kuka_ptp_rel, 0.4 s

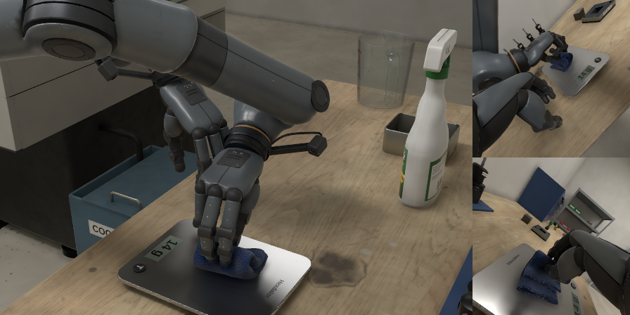R joints 99 62 -121 81 -90 115 -25, 464 -397 57, -26 -35 -90, -56 -71 43, 5, tips 17 39 121, 25 61 124, 6 61 125, -14 42 56. L joints 94 28 -87 107 65 -50 53, 456 -205 77, -2 3 -100, -53 85 4, 39, tips 17 -19 124, 26 -75 125, 6 -75 125, -15 -75 121. Torso joints 621. Camera 323 -1056 536, 21 87 -45, 97 -24 -1

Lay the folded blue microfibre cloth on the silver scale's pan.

R: PTP_REL {A1 0.93, A2 7.12, A3 1.18, A4 5.24, A5 -0.11, A6 -5.19, A7 -0.12}
R: GRIP(18.4)
R: SET_thumb({thumb_x -2.6, thumb_y -25.1, thumb_z 7.1})
R: SET_index({index_x 1.5, index_y 14.3, index_z 3.6})
R: SET_middle({middle_x 0.0, middle_y 14.3, middle_z 3.7})
R: SET_ring({ring_x -0.1, ring_y -3.5, ring_z 8.0})
L: PTP_REL {A1 0.04, A2 -0.07, A3 0.00, A4 0.00, A5 -0.03, A6 -0.06, A7 0.07}
L: GRIP(39.7)
